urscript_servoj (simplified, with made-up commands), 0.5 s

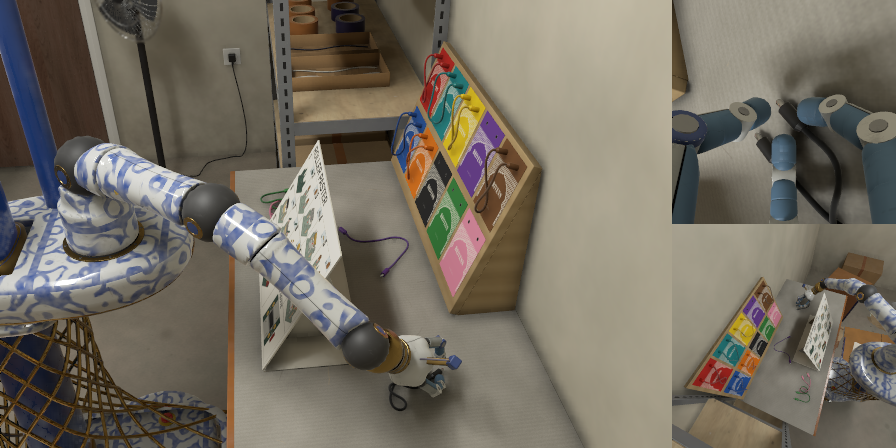R joints 45 79 7 44 47 56 75, 675 -322 29, 59 39 -71, -59 -39 -71, 22, tips 0 -19 147, 16 10 147, -16 9 146. Torso joints 586. Base. Camera 388 -1163 963, 10 81 -57, 99 -13 -1
servoj([0.7797, 1.3844, 0.1236, 0.7710, 0.8148, 0.9687, 1.3176])
rq_move(216)
set_thumb([0.000, -0.019, 0.147])
set_index([0.016, 0.010, 0.147])
set_middle([-0.016, 0.009, 0.146])
set_torso([0.586])
set_base([0.000, 0.000, 0.0000])

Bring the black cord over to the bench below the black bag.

servoj([0.7829, 1.4238, 0.1449, 0.7542, 0.8356, 0.9445, 1.2908])
rq_move(215)
set_middle([-0.017, 0.009, 0.147])
set_base([0.000, 0.000, 0.0001])
